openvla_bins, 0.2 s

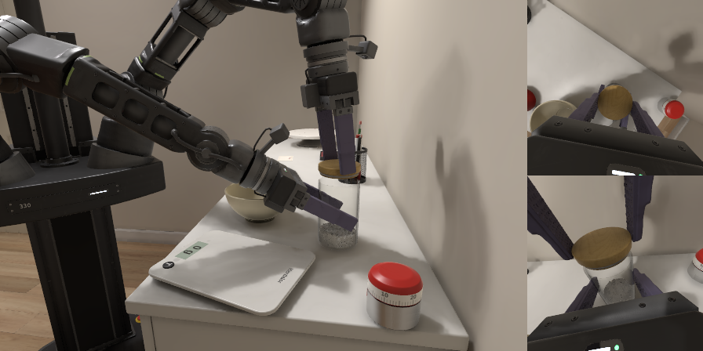R 140 68 581, 88 44 18, 7 26 -96, 71. L 129 -25 555, 18 94 29, 15 26 -95, 70. Camera 282, -4 -96 -27

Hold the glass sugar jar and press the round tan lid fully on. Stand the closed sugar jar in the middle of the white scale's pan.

128 128 128 128 128 128 143 129 134 129 128 128 128 139
